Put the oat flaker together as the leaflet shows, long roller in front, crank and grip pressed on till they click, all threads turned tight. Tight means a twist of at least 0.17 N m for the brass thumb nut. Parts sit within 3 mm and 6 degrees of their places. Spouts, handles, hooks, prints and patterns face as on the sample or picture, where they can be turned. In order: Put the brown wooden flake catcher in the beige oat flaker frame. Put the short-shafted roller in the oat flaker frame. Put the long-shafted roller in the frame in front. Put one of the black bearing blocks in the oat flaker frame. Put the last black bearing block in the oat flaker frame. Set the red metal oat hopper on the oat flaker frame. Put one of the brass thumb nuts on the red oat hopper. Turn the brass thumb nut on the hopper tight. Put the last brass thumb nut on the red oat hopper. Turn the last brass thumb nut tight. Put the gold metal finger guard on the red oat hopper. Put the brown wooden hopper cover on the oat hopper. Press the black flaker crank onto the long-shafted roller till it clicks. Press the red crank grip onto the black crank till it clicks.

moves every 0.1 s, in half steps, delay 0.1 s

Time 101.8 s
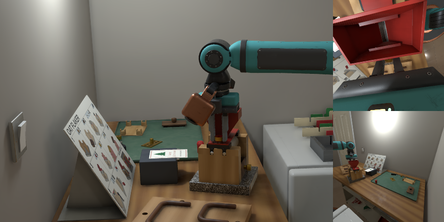C515 R529619613501600500588499452022

R501498498500650500500
R501498498500650500500
R500498500500650500500
R500498500500650500500
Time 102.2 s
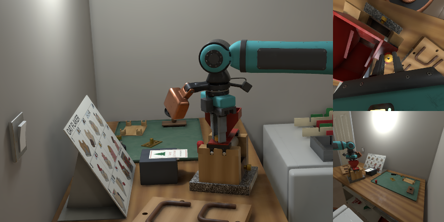C515 R529619613501600499523499403022

R500498500500650500500
R500498500500650500500
R500498500500650500500
R500498500500626500500
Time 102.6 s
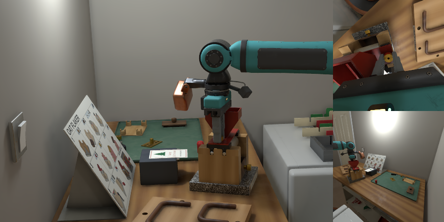C515 R529619613500600499444499417022

R500498500500582500500
R500498500500540500510
R500498500500514500505
hold
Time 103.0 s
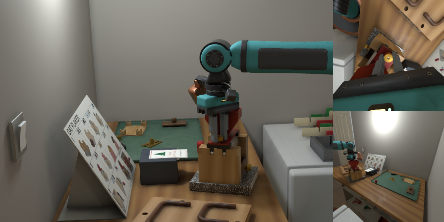C515 R528619613500600499413499451032

hold
R504498500500474500500
R504498500500430500500
R503498499500388500500
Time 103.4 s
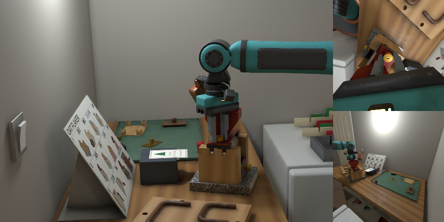C515 R528619613500600499416499446027

R503498499500364500500
R503498499500354500500
R502498501500350500500
R502498501499350502500
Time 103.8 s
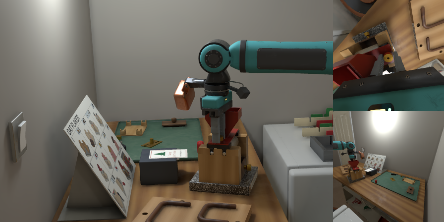C515 R529619612501600499473500404027

R502498501499350502500
R503498499499350502500
R503498499500350500500
R502498501500350500500
